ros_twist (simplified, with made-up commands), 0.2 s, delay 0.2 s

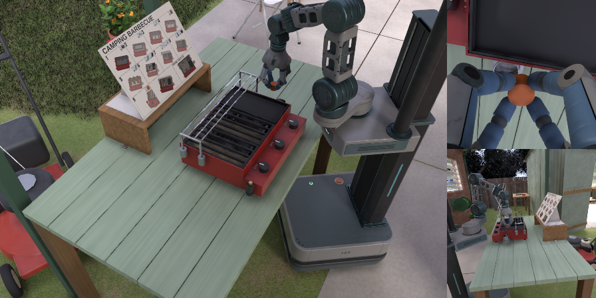R 339 -141 193, 0 0 -100, 34 -94 0, 26, tips 0 -23 156, 22 0 157, 0 22 157, -22 0 157. Base. Camera 658 1142 1167, -6 -69 -72, -100 10 -1

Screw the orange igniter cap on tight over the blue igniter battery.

twist: {linear: {x: 0.062, y: 0.199, z: 0.003}, angular: {x: 0.02, y: 0.02, z: 1.35}}
gripper: {position: 0.011}
thumb: {thumb_x: 0.000, thumb_y: 0.000, thumb_z: 0.000}
index: {index_x: 0.000, index_y: 0.000, index_z: 0.000}
middle: {middle_x: 0.000, middle_y: 0.000, middle_z: 0.000}
ring: {ring_x: 0.000, ring_y: 0.000, ring_z: 0.000}
cmd_vel: {linear: {x: 0.000, y: 0.000}, angular: {z: 0.00}}
